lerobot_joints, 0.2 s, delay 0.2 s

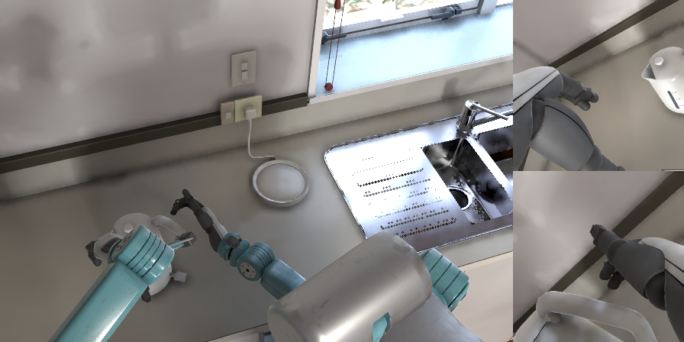R joints 17 -4 -5 90 12 -12 75, 634 -130 975, 71 71 0, 71 -71 0, 0, tips 64 96 80, 23 81 105, 5 84 111. L joints 116 32 -79 111 76 -96 76, 479 100 1197, 0 0 -100, -100 0 0, 96, tips 15 12 123, 21 -106 124, 4 -106 125. Torso joints 324. Camera -74 392 2179, 42 -49 -76, -75 -67 2
{"right_j1.pos": 17.2, "right_j2.pos": -3.5, "right_j3.pos": -4.9, "right_j4.pos": 90.5, "right_j5.pos": 12.3, "right_j6.pos": -11.7, "right_j7.pos": 75.3, "right_grip.pos": 0, "right_thumb_x.pos": 64.1, "right_thumb_y.pos": 96.1, "right_thumb_z.pos": 79.6, "right_index_x.pos": 23.1, "right_index_y.pos": 80.8, "right_index_z.pos": 105.1, "right_middle_x.pos": 4.8, "right_middle_y.pos": 83.9, "right_middle_z.pos": 111.1, "left_j1.pos": 115.7, "left_j2.pos": 32.3, "left_j3.pos": -79.2, "left_j4.pos": 110.5, "left_j5.pos": 76.4, "left_j6.pos": -96.1, "left_j7.pos": 76.1, "left_grip.pos": 100, "left_thumb_x.pos": 15.2, "left_thumb_y.pos": 12.0, "left_thumb_z.pos": 123.1, "left_index_x.pos": 21.2, "left_index_y.pos": -105.7, "left_index_z.pos": 124.2, "left_middle_x.pos": 4.1, "left_middle_y.pos": -106.2, "left_middle_z.pos": 125.3, "t1.pos": 324.1}

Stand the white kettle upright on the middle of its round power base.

{"right_j1.pos": 20.1, "right_j2.pos": -7.9, "right_j3.pos": -6.1, "right_j4.pos": 82.6, "right_j5.pos": 1.0, "right_j6.pos": -7.0, "right_j7.pos": 82.6, "right_grip.pos": 0, "right_thumb_x.pos": 64.5, "right_thumb_y.pos": 96.2, "right_thumb_z.pos": 79.2, "right_index_x.pos": 23.0, "right_index_y.pos": 80.5, "right_index_z.pos": 105.8, "right_middle_x.pos": 4.7, "right_middle_y.pos": 83.7, "right_middle_z.pos": 111.4, "left_j1.pos": 115.8, "left_j2.pos": 32.3, "left_j3.pos": -79.2, "left_j4.pos": 110.5, "left_j5.pos": 76.4, "left_j6.pos": -96.1, "left_j7.pos": 76.1, "left_grip.pos": 100, "left_thumb_x.pos": 15.2, "left_thumb_y.pos": 12.0, "left_thumb_z.pos": 123.1, "left_index_x.pos": 21.2, "left_index_y.pos": -105.7, "left_index_z.pos": 124.2, "left_middle_x.pos": 4.1, "left_middle_y.pos": -106.2, "left_middle_z.pos": 125.3, "t1.pos": 323.9}
